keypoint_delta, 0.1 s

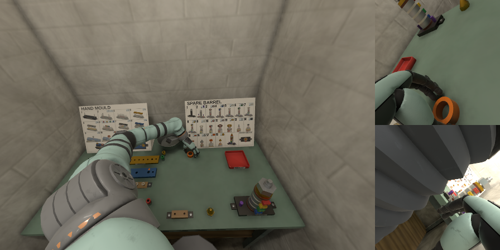R 214 625 -122, -2 93 36, -20 -36 91, 81, tips 13 -10 103, 18 89 104, 3 90 105. L -12 622 493, 0 100 0, -87 0 49, 50, tips 13 -8 104, 20 -71 105, 5 -71 105. Base. Head 45 36. Camera 638, -3 63 78, 100 5 0

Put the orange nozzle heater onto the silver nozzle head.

R500500500500500500500500500t500500500 L500500500509500495491500505t500494500i500505500m500505500 B500500500 E500500
